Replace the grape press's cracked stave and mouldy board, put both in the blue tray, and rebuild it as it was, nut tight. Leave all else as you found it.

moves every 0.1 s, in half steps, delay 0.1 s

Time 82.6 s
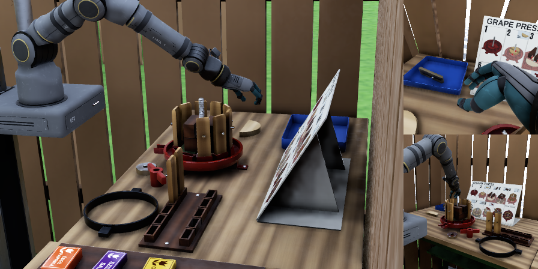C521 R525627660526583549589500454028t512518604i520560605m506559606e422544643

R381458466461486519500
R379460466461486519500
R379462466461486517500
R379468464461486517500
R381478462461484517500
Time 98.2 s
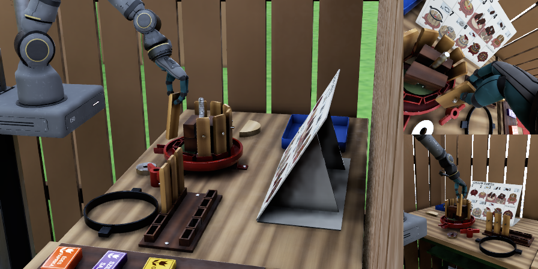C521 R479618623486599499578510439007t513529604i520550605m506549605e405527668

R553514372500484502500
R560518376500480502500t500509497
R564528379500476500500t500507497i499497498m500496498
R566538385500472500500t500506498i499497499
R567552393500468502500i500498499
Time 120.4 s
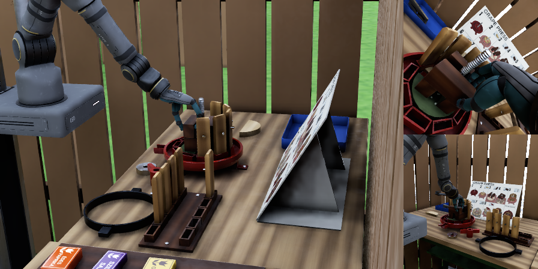C521 R486638633520598494594479473030t513516605i520559606m505559606e405535635

Rt504537485i498481494m500485493
Rt505540481i498480493m500482492
Rt505540481i497479492m499482492
Rm498481492
hold
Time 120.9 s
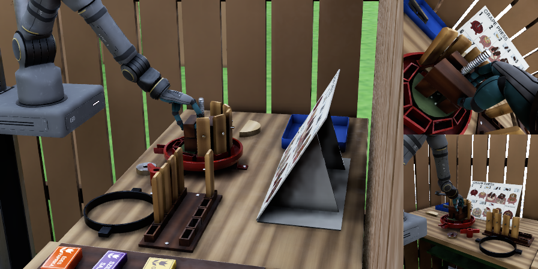C521 R486638633520598494594479473026t513520604i520558605m506558605e405535635

hold
R500498500
R494480500
R484462503500500498500
R463466519500502496500
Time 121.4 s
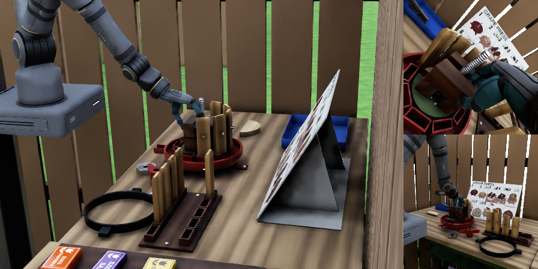C521 R486636633520598494594479473026t513520604i519558605m504558605e402533637

R447486542500506494500
R453516573502510494500e499492520
R471536600499514492500e539514509
R502546614499516492500
R528548616498518494500
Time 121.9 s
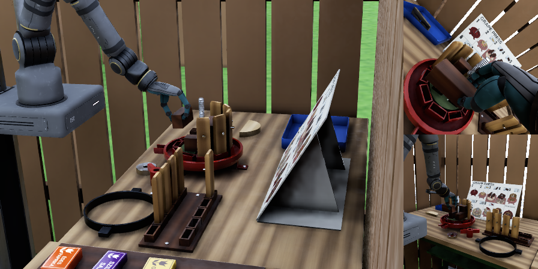C521 R478636647525597493591474467026t513520604i519558605m504558605e405532641

R556542610500520496500
R575536601500520498500t504539481m501482492
R596528584500522500500e591574536
R611522563500524502500e579576537
R622518532500526506500e566576532
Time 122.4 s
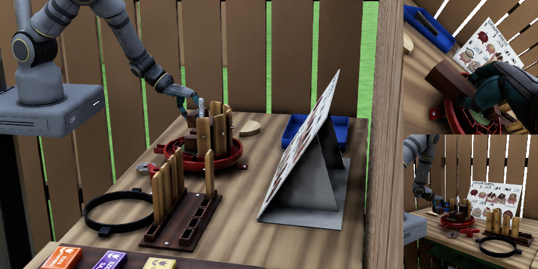C521 R495644670525596487583472452026t512520604i520558605m507558605e427547648

R624520502503528508500e558576528
R612536470505530508500e549580519
R591554452504530506500e543586513
R559568454504526504500
R534570468502520502500
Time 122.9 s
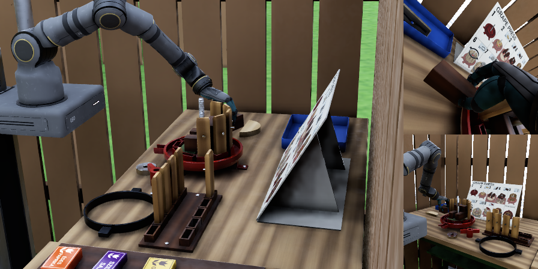C521 R516652667516598485573478435026t511520604i520558605m507558605e438566653

R513558483502512500500
R505544492
hold
hold
R500504498
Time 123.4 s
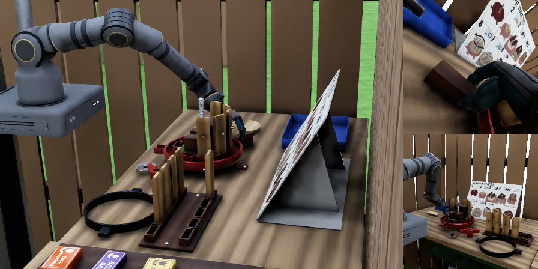C521 R519662664514598485568479430026t511520604i520557605m507558605e440573655

hold
hold
Rt505531488i498485495m498486494
Rt501511498i500495499m499495499
Rt500499500i500501500m501500500
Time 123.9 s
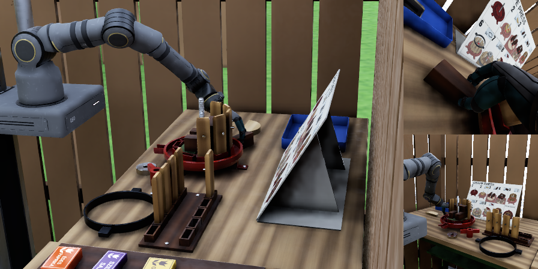C521 R519662664514598485568479430026t512519604i520558605m506558605e440573655

Rt500499500i500501500m501501500
Rt500499500i500502500m501502500
Rt500499500i500502500m500502500
Rt500495499i500506500m500505500
Rt501493499i500507500m499507500
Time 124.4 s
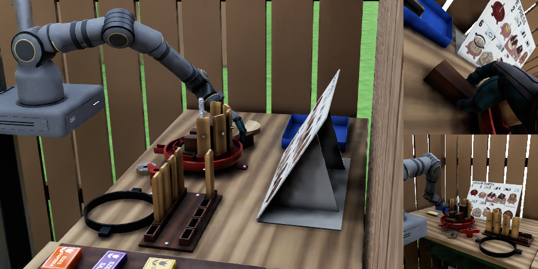C521 R519662664514598485568479430033t511516605i520561605m507561605e440573655

Rt501496500m499505500
Rt501499500i500501500m499501500
Rt501501500
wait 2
Rt500501500
R500498500
R500482500
